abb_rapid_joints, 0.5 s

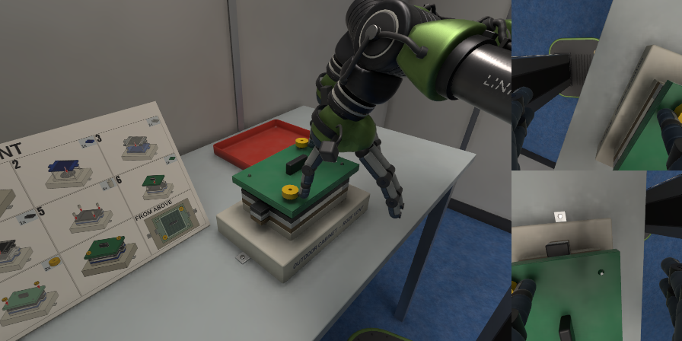R joints -35 -18 121 -24 -85 -127, 325 -81 174, -16 6 -99, -93 34 17, 126, tips 0 -75 146, 12 74 146, -12 74 147. L joints -39 -27 127 -17 -74 -146, 276 89 175, -16 2 -99, 98 -9 -17, 126, tips 0 74 146, 12 -74 146, -12 -74 146. Torso joints 845. Base. Camera 223 491 467, 40 -75 -53, -89 -45 -4
T_ROB_R: MoveAbsJ [-34.9,-18.0,120.6,-24.4,-84.7,-126.7], vmax, fine, tool0;
T_ROB_R: g_MoveTo 126.1;
T_ROB_R: Set_thumb [0.0,-74.6,145.7];
T_ROB_R: Set_index [11.5,74.5,146.5];
T_ROB_R: Set_middle [-11.5,74.5,146.5];
T_ROB_L: MoveAbsJ [-38.5,-26.7,126.6,-16.9,-74.5,-146.1], vmax, fine, tool0;
T_ROB_L: g_MoveTo 126.1;
T_ROB_L: Set_thumb [0.0,74.3,145.9];
T_ROB_L: Set_index [11.5,-74.1,146.3];
T_ROB_L: Set_middle [-11.5,-74.1,146.3];
Set_torso [845.0];
Set_base [0.0,0.0,0.0];

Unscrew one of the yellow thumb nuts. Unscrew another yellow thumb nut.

T_ROB_R: MoveAbsJ [-28.4,-14.2,117.3,-22.3,-82.8,-132.6], vmax, fine, tool0;
T_ROB_R: Set_thumb [0.0,-74.4,146.2];
T_ROB_R: Set_index [11.5,74.4,146.6];
T_ROB_R: Set_middle [-11.5,74.4,146.6];
T_ROB_L: MoveAbsJ [-33.4,-21.1,122.7,-14.3,-74.7,-151.6], vmax, fine, tool0;
T_ROB_L: Set_thumb [0.0,75.0,145.1];
T_ROB_L: Set_index [11.5,-74.0,146.3];
T_ROB_L: Set_middle [-11.5,-74.2,146.2];
Set_base [0.1,-0.3,0.0];
